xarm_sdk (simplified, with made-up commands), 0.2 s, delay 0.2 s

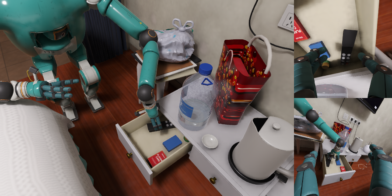R 493 -16 624, 36 93 -7, 86 -30 42, 126, tips 0 -75 146, 12 74 147, -12 74 147. L 600 300 311, 2 24 -97, -95 29 5, 79, tips 0 47 145, 12 -49 147, -12 -48 146. Camera 1076 -22 1086, -60 34 -72, 51 86 -2
right.set_servo_cartesian([492.7, -16.1, 624.3, 99.4, -64.7, 150.6])
right.set_gripper_position(850)
right.move_thumb(0.0, -74.9, 145.6)
right.move_index(11.5, 73.6, 146.7)
right.move_middle(-11.5, 73.6, 146.7)
left.set_servo_cartesian([600.5, 300.1, 310.7, 176.9, 13.5, -107.9])
left.set_gripper_position(529)
left.move_thumb(0.0, 47.3, 145.4)
left.move_index(11.5, -48.6, 146.8)
left.move_middle(-11.5, -48.1, 146.5)

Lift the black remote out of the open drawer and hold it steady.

left.set_servo_cartesian([593.4, 319.1, 253.7, 177.4, 12.7, -108.9])
left.set_gripper_position(546)
left.move_thumb(0.0, 50.0, 145.4)
left.move_index(11.5, -49.4, 146.6)
left.move_middle(-11.5, -48.5, 146.5)
